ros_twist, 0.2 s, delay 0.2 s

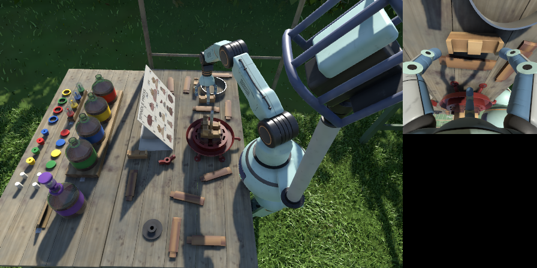R 252 -521 76, -3 20 -98, -93 36 10, 116, tips 0 -66 147, 58 33 147, -57 33 147. Base. Camera 290 618 1165, -1 -61 -79, -100 -2 3

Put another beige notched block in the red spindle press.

twist: {linear: {x: 0.022, y: -0.030, z: 0.019}, angular: {x: -0.03, y: -0.02, z: 1.74}}
gripper: {position: 0.089}
thumb: {thumb_x: 0.000, thumb_y: 0.012, thumb_z: 0.000}
index: {index_x: -0.029, index_y: -0.014, index_z: 0.000}
middle: {middle_x: 0.025, middle_y: -0.017, middle_z: 0.000}
cmd_vel: {linear: {x: 0.000, y: 0.000}, angular: {z: 0.00}}
